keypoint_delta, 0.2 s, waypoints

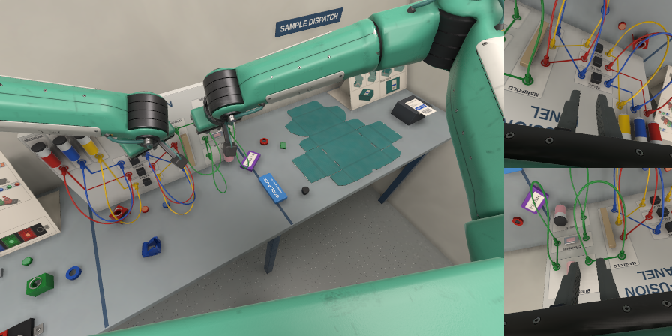R -105 418 475, -28 82 51, -88 0 -48, 22. L -271 443 420, -40 82 41, -72 0 -70, 22. Base. Camera 760, 0 78 63, 100 0 0

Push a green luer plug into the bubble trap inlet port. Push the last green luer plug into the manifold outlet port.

R520484484500502499500502499 L501500500 B500500500
